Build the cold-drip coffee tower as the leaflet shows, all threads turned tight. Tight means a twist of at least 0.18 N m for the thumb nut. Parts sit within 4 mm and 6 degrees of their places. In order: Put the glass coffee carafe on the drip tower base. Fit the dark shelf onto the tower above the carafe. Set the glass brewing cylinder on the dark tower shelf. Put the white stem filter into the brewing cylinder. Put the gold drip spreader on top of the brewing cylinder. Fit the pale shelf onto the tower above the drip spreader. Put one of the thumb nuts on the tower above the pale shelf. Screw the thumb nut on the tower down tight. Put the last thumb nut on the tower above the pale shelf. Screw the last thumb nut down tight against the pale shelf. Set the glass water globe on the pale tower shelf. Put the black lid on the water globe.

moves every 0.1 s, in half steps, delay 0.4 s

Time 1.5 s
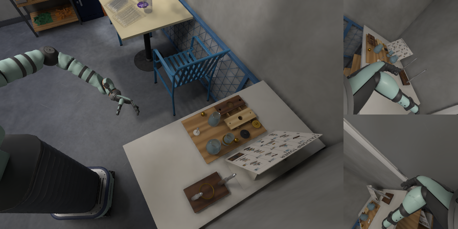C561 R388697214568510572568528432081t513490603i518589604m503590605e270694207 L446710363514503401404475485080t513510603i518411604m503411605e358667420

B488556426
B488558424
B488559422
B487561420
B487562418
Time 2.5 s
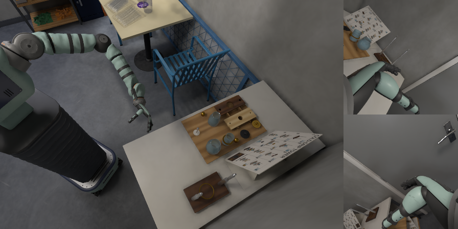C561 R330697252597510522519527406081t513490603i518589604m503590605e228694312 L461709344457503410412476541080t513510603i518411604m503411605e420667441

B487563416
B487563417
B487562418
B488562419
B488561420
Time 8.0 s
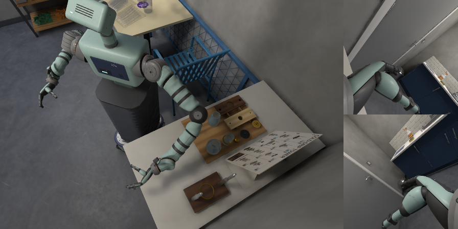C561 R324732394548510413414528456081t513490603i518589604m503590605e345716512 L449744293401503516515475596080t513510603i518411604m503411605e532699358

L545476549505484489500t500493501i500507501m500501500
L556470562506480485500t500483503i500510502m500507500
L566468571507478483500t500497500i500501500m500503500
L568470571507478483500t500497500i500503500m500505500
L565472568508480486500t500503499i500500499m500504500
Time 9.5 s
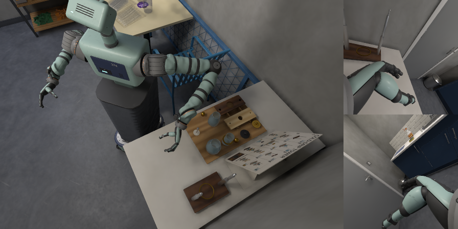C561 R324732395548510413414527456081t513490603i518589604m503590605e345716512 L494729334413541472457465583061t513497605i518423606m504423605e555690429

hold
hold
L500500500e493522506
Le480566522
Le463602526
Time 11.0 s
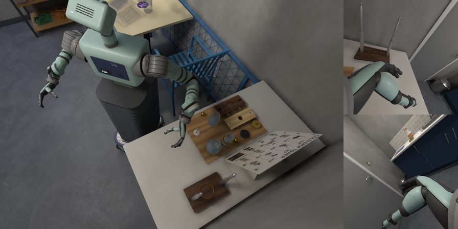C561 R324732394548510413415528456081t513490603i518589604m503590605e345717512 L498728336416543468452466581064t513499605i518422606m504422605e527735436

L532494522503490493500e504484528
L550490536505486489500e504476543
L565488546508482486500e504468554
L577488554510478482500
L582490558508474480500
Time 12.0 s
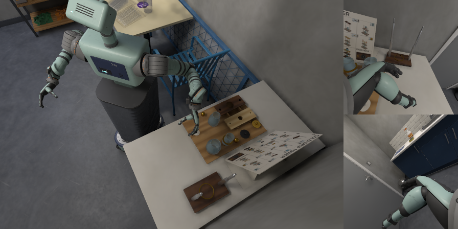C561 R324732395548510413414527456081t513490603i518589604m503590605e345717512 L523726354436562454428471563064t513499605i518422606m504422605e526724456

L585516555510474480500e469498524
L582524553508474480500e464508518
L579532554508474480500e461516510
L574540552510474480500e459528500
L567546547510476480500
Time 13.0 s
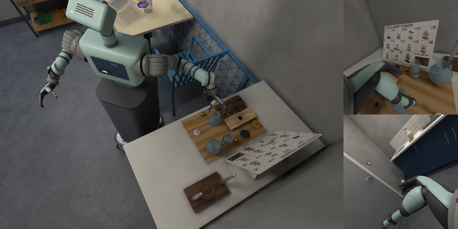C561 R324732395548510413415527456081t513490603i518589604m503590605e345717512 L568740384487583447402496519064t513499605i518422606m504422605e507727466

hold
hold
hold
hold
hold
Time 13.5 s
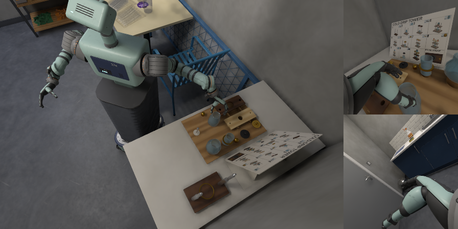C561 R324732395548510413415527456081t513490603i518589604m503590605e345717512 L572747387493585448401500513064t513499605i518422606m504422605e503731464

hold
L499496497
hold
L501498498
hold
L499504497
L496512498
L496522498t500495500i500504500m500505500
L497532497
L498532499501498498500m500505500
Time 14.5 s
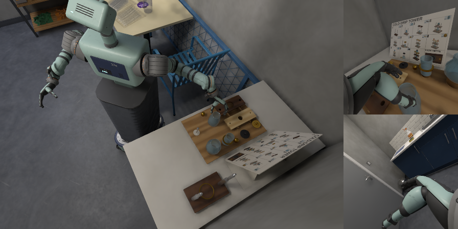C561 R324732395548510413415527456081t513490603i518589604m503590605e345717512 L572747387493585448401500513064t513499605i518422606m504422605e503731464

L498524499t500496500i500504500m500505500
L499514497500500500500t500496500i500504500m500505500e498496504
L501506498t500496500i500504500m500505500e506488511
Lt500496500i500504500m500505500e507490509
Lt500501500i500504500m500505500
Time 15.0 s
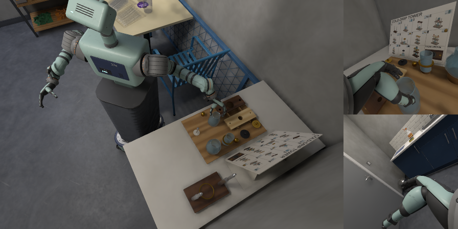C561 R324732395548510413415527456081t513490603i518589604m503590605e345717512 L571754387494585448401501513055t513495605i518426606m504427605e498734462

Li500504500m500501500
Li500505500
Li500505500m500499500
Lt500493499i500504499m500503499
Lt501481498i500510498m500507498
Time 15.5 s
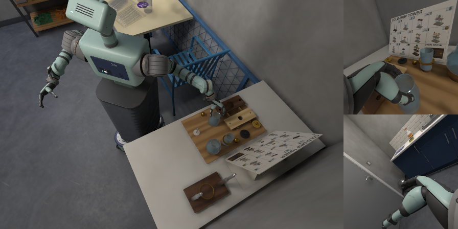C561 R324732395548510413415528456081t513490603i518589604m503590605e345717512 L571756387494585448401500513047t513493605i518432606m504433606e499732464

Lt502470494i499516496m500511497
Lt502469494i499519496
L499494497t502468493i499520496m500512498
L499486497i500521495
L502472494
L505456487m501511497
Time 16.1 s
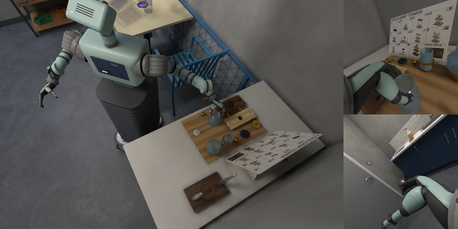C561 R324732395548510413415527456081t513490603i518589604m503590605e345717512 L571756387494585448401500513043t513491604i517435605m503435605e499732464

L510442476
L516430461
L520422447
L520416435500498500500
L514418426e591470453
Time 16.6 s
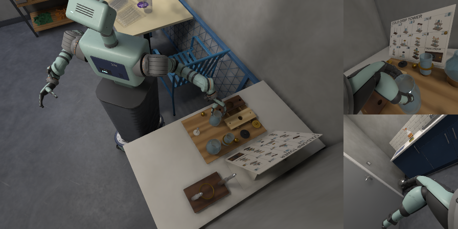C561 R324732395548510413415527456081t513490603i518589604m503590605e345717512 L573747384494585448401500513043t512491605i518435605m503435605e506729464

L505422420
L496428416t504468492
L485434411
L475444409
L467458406500498500500
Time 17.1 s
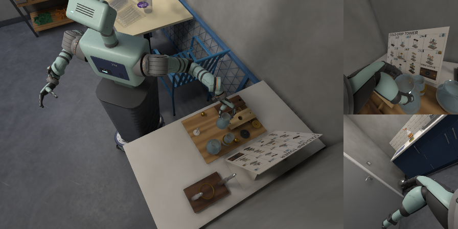C561 R325732394548510413414527456081t513490603i518589604m503590605e345717512 L577725366494585448401500512043t512491605i518435605m504435605e531720454

L458470403
L452482402e536476409
L449496403498498499500
L447508404
L447520409
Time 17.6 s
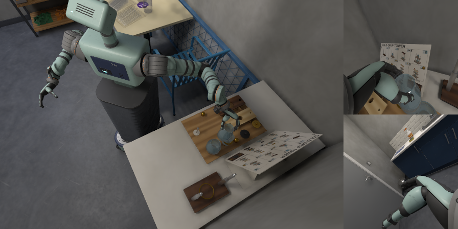C561 R325732394548510413414527456081t513490603i518589604m503590605e345717512 L570713340494585448401500511043t513491605i518435605m504435605e549708433

L451532410
L454542412500500500500
L458548413
L466556415
L476564417497500501500
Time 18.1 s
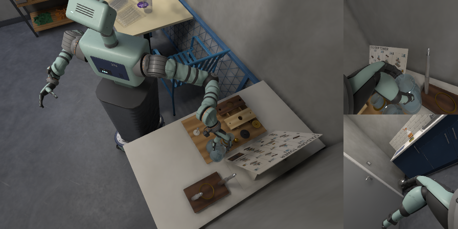C561 R324732394548510413414527456081t513490603i518589604m503590605e345717512 L556717314495585448400500510043t513491605i518435605m504435605e553703408

L485568420
L491570427499500502500
L497566440
L501560455
L501548472
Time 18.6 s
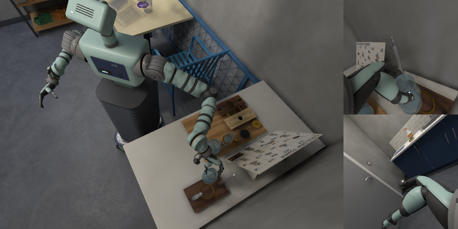C561 R324732394548510413414528456081t513490603i518589604m503590605e345717512 L549734290496585448400501508043t513491605i518435605m504435605e547706386

L498534488e489510489
L498518499
L499504502
hold
L497498501
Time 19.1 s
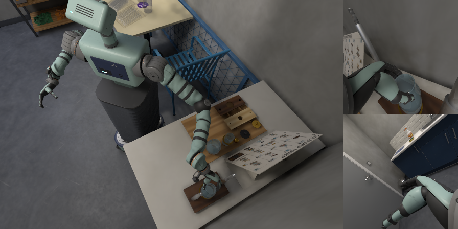C561 R324732394548510413414528456081t513490603i518589604m503590605e345717512 L550749279496585448400500508043t513491605i518435605m504436605e541712377

hold
hold
R499498502
L498494506
hold
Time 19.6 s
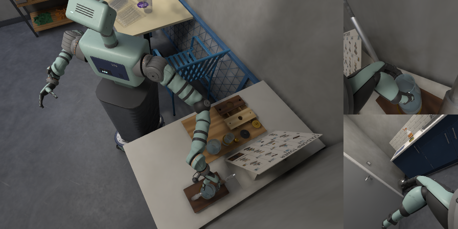C561 R324732394548510413414528456081t513490603i518589604m503590605e345717512 L550750279496585448400500509043t513491605i518435605m504436605e540713377

hold
hold
L501496503503500499500
L500500504505500498500
L500504504505500498500
L500506504504500500500
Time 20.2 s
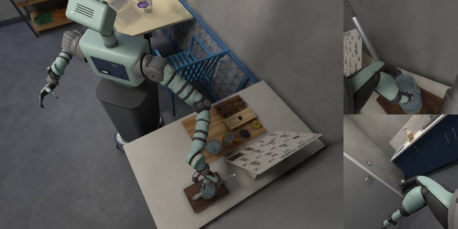C561 R325732394548510413414528456081t513490603i518589604m503590605e345717512 L549750279495585448400500509043t513491605i518435605m504436605e541713378

L498504504
L499502502
hold
hold
hold
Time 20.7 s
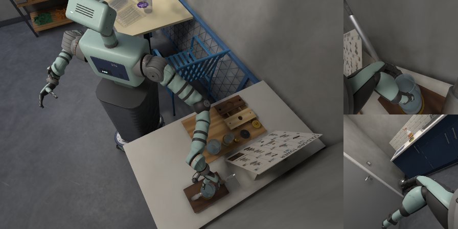C561 R324732394548510413414528456081t513490603i518589604m503590605e345717512 L550752280496587451400501509043t513491605i518435605m504436605e540713377

L497496501t501483498i499510499m500506499
L497498501t499500500i500501500m500501500
L499496502t500501500i500499500m500499500
L499494502t500501500i500499500m500498500
L499484502t500501500i500498500m500498500
L499472502t500502500i500497500m500497500
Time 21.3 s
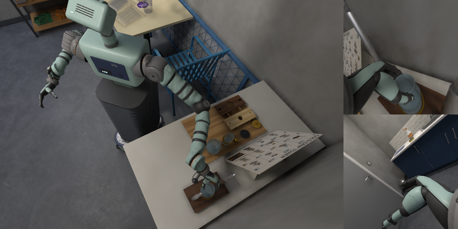C561 R324732394548510413414528456081t513490603i518589604m503590605e345717512 L550753280496587451400501509045t513493605i518434606m503435606e540713377

L494458508500502500500t500506500i500491500m500492500
L491446516501504498500t500502500i500495500m500495500
L487434527503508497500t500505500i500492500m500491500e525468517
L483424541506514496500t500508500i500490500m500488500
L481420555509518495500t500513499i500486499m500484500
L482420568511520494500i499489498
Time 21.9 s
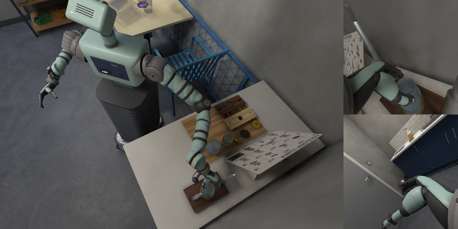C561 R324732394548510413414528456081t513490603i518589604m503590605e345717512 L549746281496587451400501510056t513497605i518428606m503429606e542710378

L492426577511520494500m500493499
L504434584510520496500
L516444587509520495500
L527454591509518493500
L539466594511518494500
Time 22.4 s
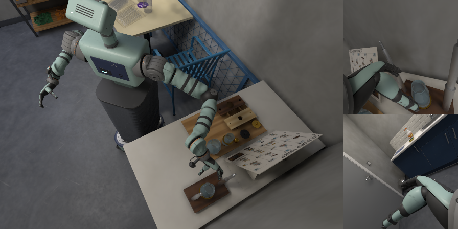C561 R324732394548510413415528456081t513490603i518589604m503590605e345717512 L545726296494590458403505525080t513509604i518412605m503412606e552698391

L546478593510518496500
L552490593509518493500
L556500590509518493500
L558508589510518496500e472538584
L559516587509516495500e466538577
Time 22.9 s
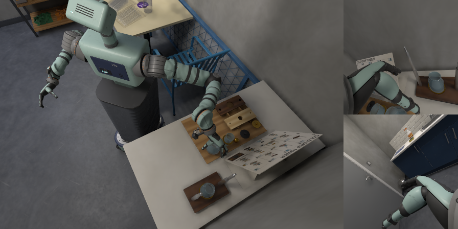C561 R324732394548510413415527456081t513490603i518589604m503590605e345717512 L552714321491594467410507543080t513510603i517415605m503411605e554700415

L558522585509516493500e464532572
L558526585509518493500e461530562
L556530584509516495500e460528555
L555536581509516495500e461526547
L551540580509516495500e464520539
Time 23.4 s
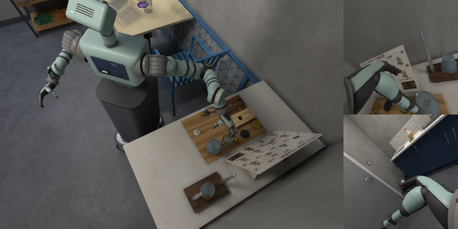C561 R325732394548510413415527456081t513490603i518589604m503590605e345717512 L568716346492597476419507558080t513510603i517415605m503411605e546710438

L551544580509516495500e464520535
L548546578509516493500e467518527
L545548579509516493500e471516523
L541552580509516495500e473516519
L539554579509514495500e475516513
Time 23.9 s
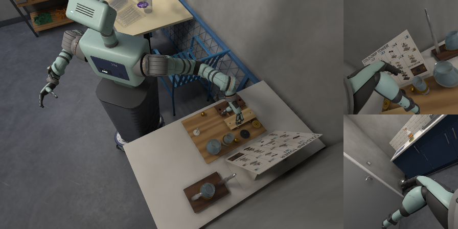C561 R325732395548510413414527456081t513490603i518589604m503590605e345717512 L583726370493599485430506571080t513510603i517415605m503411605e535717450

L534554579507514494500e478514511
L532556580507514494500e481512509
L528560579509514495500e485512505
L523560575509514495500e487510501
L515556563506512496500e490510498
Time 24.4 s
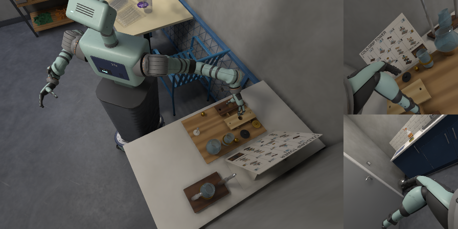C561 R325732395548510413415527456081t513490603i518589604m503590605e345717512 L596741393496600492441504581080t513510603i517415605m503411605e528722455

L511550548506508496500
L507540531505504498500
L502526516503502499500
L500510504
L500500500
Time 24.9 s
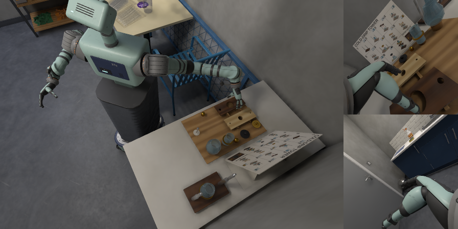C561 R325732395548510413414527456081t513490603i518589604m503590605e345717512 L602758413499600498452501588080t513510603i517415605m503411605e525725455

hold
hold
hold
hold
L499498497
L498498495
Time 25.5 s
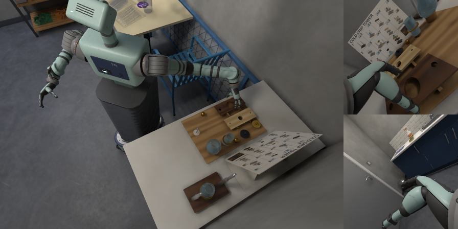C561 R324732395548510413414527456081t513490603i518589604m503590605e345717512 L603763417500600499453500588080t513510603i517415605m503411605e524726455

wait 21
L499506497
L497518497501502498500
L496528498
L498534499t500493501i501500500m500503500
L499528497t500491501i501503500m500505500
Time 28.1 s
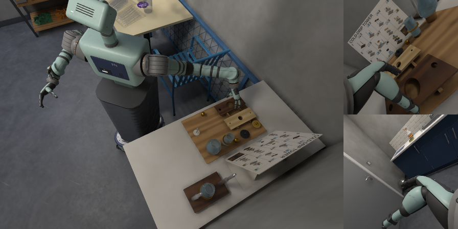C561 R324732395548510413414527456081t513490603i518589604m503590605e345717512 L603764417500600499453500588080t513510603i517415605m503411605e524726454

L499518497i500502500m500506500
L498510499t500498500i500497499m500506500
Lm500506500
L501504498502500501500t500496501i500499500m500501500
L501502498t500484502i500509502m500505501
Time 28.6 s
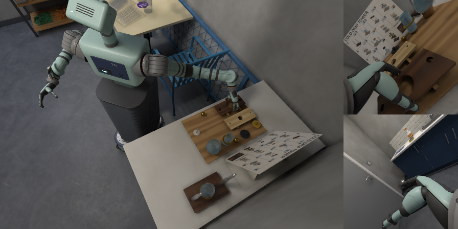C561 R324732395548510413414527456081t513490603i518589604m503590605e345717512 L603772416500600499454501589079t513507604i518416606m503414605e523729452

Lt500470501i500517504m500509501
Lt501461498i499523503m500513500
L499498497
L499492497i499522503
L497482497i500523503m500514500
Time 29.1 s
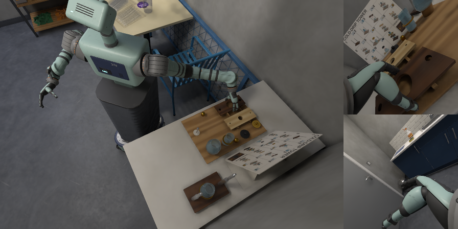C561 R324732395548510413415527456081t513490603i518589604m503590605e345717512 L603773417500600500454500589076t513505604i518415606m503417605e523729452

L489474491
L476468484e485504511
L457468473e472510515
L439468460e463514517
L426470448e457516515
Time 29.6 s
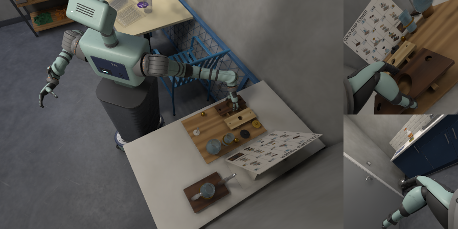C561 R325732394548510413414527456081t513490603i518589604m503590605e345717512 L602770416500600500454500589075t513503604i518414605m503416605e523728453

L418472438e459516511
L418470431e466514508
L421468428e475512503
L424464427e488508497
L429460425e499506491
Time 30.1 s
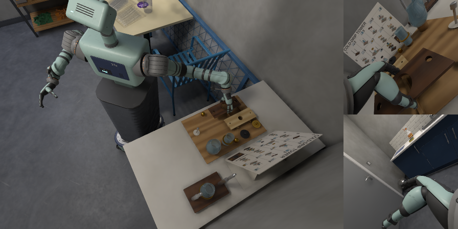C561 R324732395548510413414527456081t513490603i518589604m503590605e345717512 L585762404501600501454500589075t513503604i518414605m503416605e512732457

L433458422e512506486
L435456421e524502479
L439454418e537500472
L443452418499502502500e550496462
L448452418e561492452
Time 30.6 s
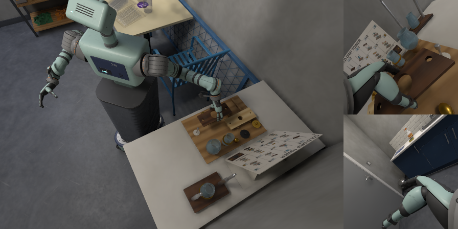C561 R324732395548510413414527456081t513490603i518589604m503590605e345717512 L565752384501600500454500589075t513503604i518414605m503416605e510735455

L450450417e569484442
L453448415e576476432
L456446413e577468419
L459444411e574458411
L462444413e567450406
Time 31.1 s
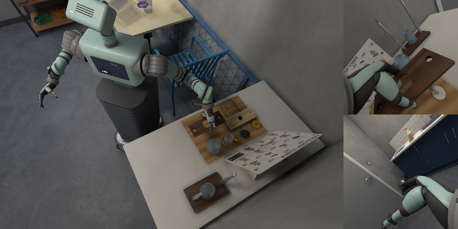C561 R324732395548510413414527456081t513490603i518589604m503590605e345717512 L549740362500600500454500589075t513503604i518414605m503416605e525733444

L467444413e558444403
L470444412e548440401
L473442409498502499500e536434398
L477442408e523436401
L484442407e511436405
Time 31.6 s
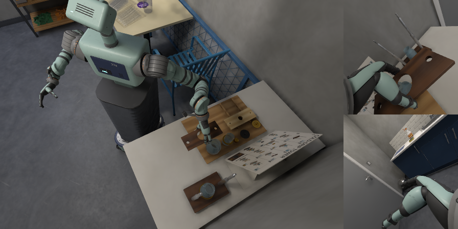C561 R325732394548510413414527456081t513490603i518589604m503590605e345717512 L539725338500600501454500589075t513503604i518414605m503416605e545720418

L491442407e502440412
L498444406i498524503m501514500e493444417
L506448407e484454420
L519454408
L531460409497502501500
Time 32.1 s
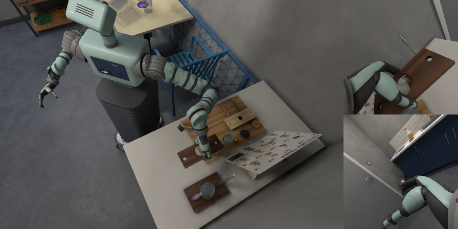C561 R325732394548510413414527456081t513490603i518589604m503590605e345717512 L534710312501600501455500589075t513503604i518414605m503416605e551701391

L543472418
L548484431
L545500449
L535514467
L520518482
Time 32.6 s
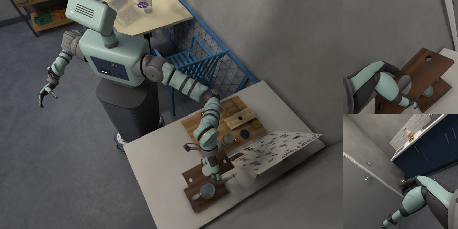C561 R324732394548510413414528456081t513490603i518589604m503590605e345717512 L541699287500600501455499589075t513503604i517414605m503416605e545689371

L507516494
L500508500
hold
L497498501
hold
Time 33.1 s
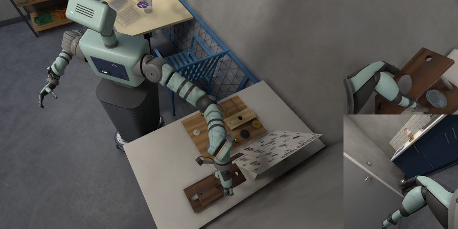C561 R325732394548510413414528456081t513490603i518589604m503590605e345717512 L549702278500600500455500589075t513503604i517414605m503416605e542690366

hold
hold
L498496504
L498496506
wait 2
Lt501465498i500525503
hold
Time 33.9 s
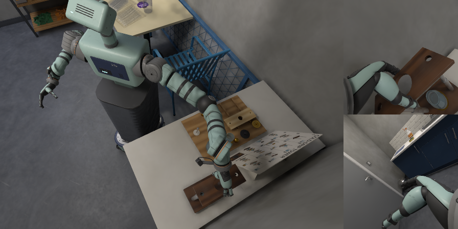C561 R325732394548510413414528456081t513490603i518589604m503590605e345717512 L549703279500600500455500590075t513503604i517414605m503416605e542691366

Le507484505
L497494501e520450519
Le524424525
Le519420527
Le509418521
Le502428516
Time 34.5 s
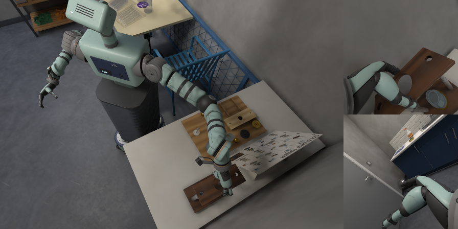C561 R324732394548510413414528456081t513490603i518589604m503590605e345717512 L549703279501600500456500590075t513503604i518415605m504416605e544686368

Le497440512
Le494448508
Le494464504
Le495474502
Le496480500
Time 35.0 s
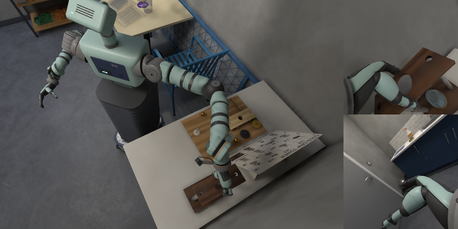C561 R324732394548510413414527456081t513490603i518589604m503590605e345717512 L549703279501600500456500590075t513503604i518415605m504416605e546666373

Le496482500
hold
L499496502e496486500
Le494482500
hold
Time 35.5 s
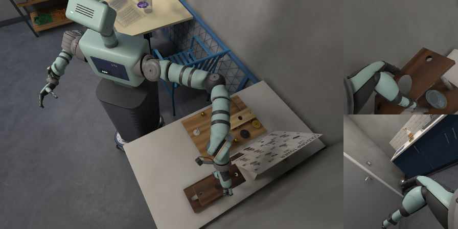C561 R325732394548510413414528456081t513490603i518589604m503590605e345717512 L549703279500600500455500590075t513503604i518415605m504416605e545658374

Le496488500
hold
Le496488500
Lt503465498
hold
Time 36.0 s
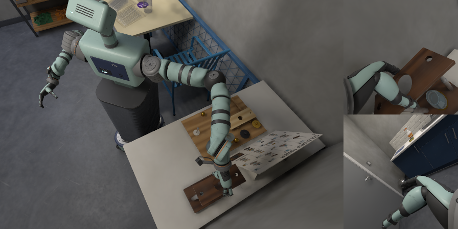C561 R324732394548510413414528456081t513490603i518589604m503590605e345717512 L549703279500600500456500590075t513503604i518415605m504416605e543655374

hold
hold
L500496504499500502500
L502498505496498505500
L500502504
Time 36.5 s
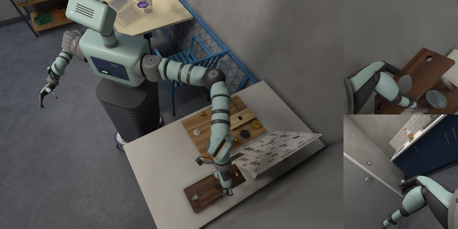C561 R324732394548510413414528456081t513490603i518589604m503590605e345717512 L549703279500600500456500590075t514503604i518415605m504416605e543653374

L498504504499500502500
L499506502499500502500
L499506502
L499506502
L499506502
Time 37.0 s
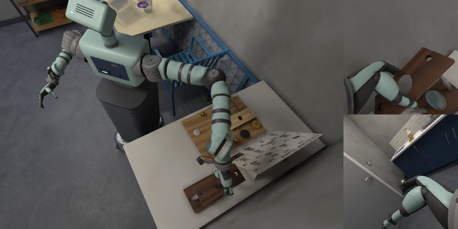C561 R325732394548510413414527456081t513490603i518589604m503590605e345717512 L549704279498600498455501589075t514503604i518415605m504416605e544653375

L497506501t500465498i499525503
L497506501
L499508502
L498508504
L497506503
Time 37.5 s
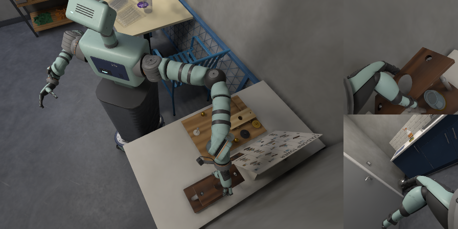C561 R325732394548510413414528456081t513490603i518589604m503590605e345717512 L549707279497600498455501589075t514503604i518415605m504416605e544654374

L499506502
L499506502
L497506501
L497506501
L499506502
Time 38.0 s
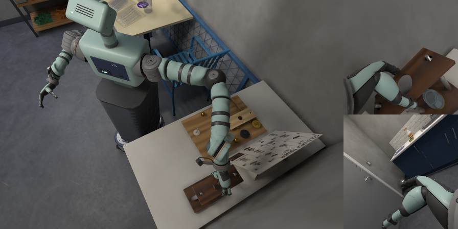C561 R325732394548510413414528456081t513490603i518589604m503590605e345717512 L549710279497600498455501589075t513503604i518415606m504416605e544654374

L499504502
L499502502
L499500502
hold
hold
